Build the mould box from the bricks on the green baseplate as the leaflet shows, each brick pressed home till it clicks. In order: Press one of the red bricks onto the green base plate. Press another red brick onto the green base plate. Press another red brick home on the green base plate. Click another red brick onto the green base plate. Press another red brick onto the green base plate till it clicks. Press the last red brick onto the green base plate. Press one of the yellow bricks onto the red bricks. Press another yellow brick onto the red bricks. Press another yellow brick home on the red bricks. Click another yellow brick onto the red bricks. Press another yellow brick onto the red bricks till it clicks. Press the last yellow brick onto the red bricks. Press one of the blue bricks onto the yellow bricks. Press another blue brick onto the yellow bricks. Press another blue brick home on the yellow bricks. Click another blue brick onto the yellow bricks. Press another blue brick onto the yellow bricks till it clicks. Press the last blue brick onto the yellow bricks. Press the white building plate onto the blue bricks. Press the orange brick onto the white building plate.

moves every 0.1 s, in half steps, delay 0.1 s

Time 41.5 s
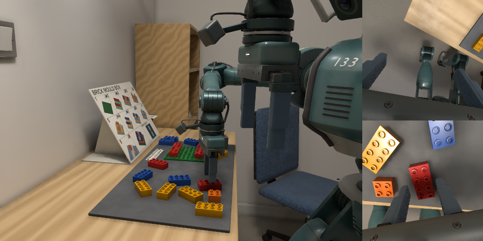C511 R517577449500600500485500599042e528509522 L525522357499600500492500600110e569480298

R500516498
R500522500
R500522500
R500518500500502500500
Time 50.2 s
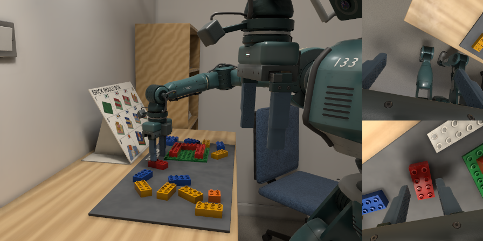C511 R477577491500600500550500586042e537510533 L525522357499600500492500600110e569480298

R500516500500502500500
R500522500
R500522500
R500516500
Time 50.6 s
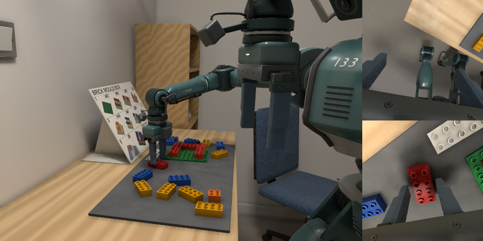C511 R477581491500600500551500586042e537512533 L525522357499600500492499600110e569480298

R500510500
hold
hold
R500500500500500500460
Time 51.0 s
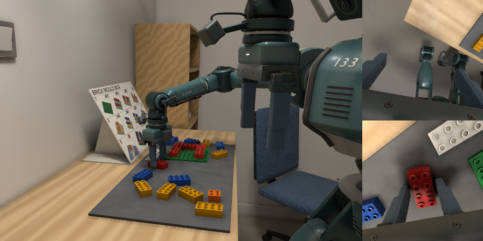C511 R477583490500600500551500586042e537513533 L525522357499600500492499600110e569480298

R500500500500500500460
R500500500500500500461
hold
R500498500
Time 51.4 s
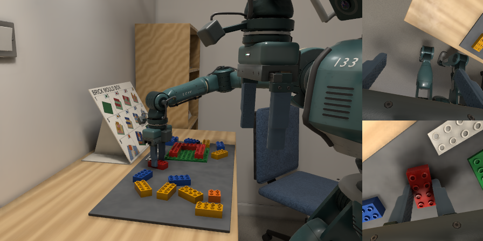C511 R477583490500600500551500586030e537513533 L525522357499600500492499600110e569480298

R505488505500496500500
R515478516500492500500
R532466533498484500500
R549458548498476500500
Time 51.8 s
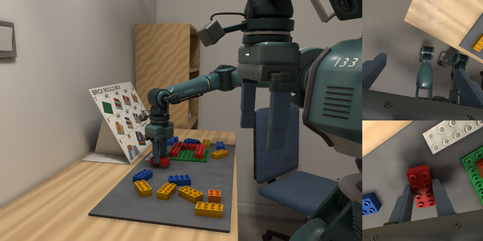C511 R479579493500600500547500588030e539512534 L525522357499600501492499600110e569480298

R561458558500474500500
R568466563500474498500
R568482565500472498500
R563498560500474498500
